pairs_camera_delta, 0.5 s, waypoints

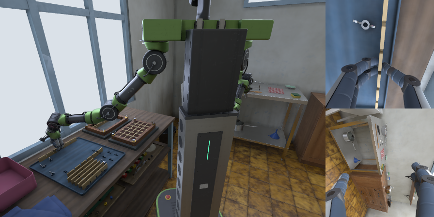R 728 -169 1402, 61 -5 79, 17 -97 -19, 126, tips 0 -75 146, 12 74 147, -12 74 147. L -698 265 1105, 1 92 40, -89 -17 42, 1, tips 0 10 145, 12 -8 146, -12 -8 147. Base. Camera 721, -1 -92 -40

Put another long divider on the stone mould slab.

R: position x=+0 y=+0 z=+0 index index_x=+0 index_y=+0 index_z=+0 middle middle_x=+0 middle_y=+0 middle_z=+0 | L: position x=+18 y=-71 z=-1 rotation rx=-1.5 ry=+22.9 rz=+19.3 grip=-1 thumb thumb_x=+0 thumb_y=-10 thumb_z=-4 index index_x=+0 index_y=+8 index_z=-4 middle middle_x=+0 middle_y=+8 middle_z=-4 | base forward=+0 left=+0 turn_left=+0.0
